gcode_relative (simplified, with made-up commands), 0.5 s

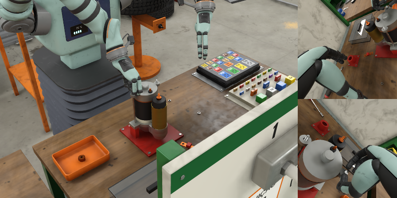R 419 -49 180, 0 -1 -100, 100 -6 0, 6, tips 15 26 90, 15 53 92, 6 37 62. L 443 212 252, 0 0 -100, -77 64 0, 81, tips 13 10 103, 18 -89 104, 3 -90 105. Base. Camera 1133 -520 795, -64 48 -60, 62 79 -3

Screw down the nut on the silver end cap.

T1 G91 G1 X0.3 Y-0.3 Z-0.6 A0.0 B-0.2 C56.9 S6.2
T2 G91 G1 X0.4 Y-0.6 Z-0.1
